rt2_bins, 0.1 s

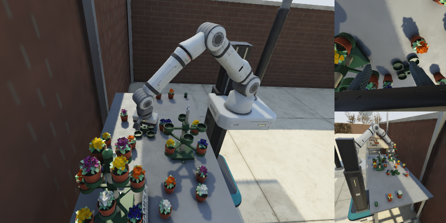R 225 -542 931, -26 8 -96, -29 -96 0, 78. Base. Camera 914 -534 1506, -83 10 -55, 8 99 7

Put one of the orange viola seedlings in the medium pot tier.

0 120 115 118 124 118 123 75 128 128 128
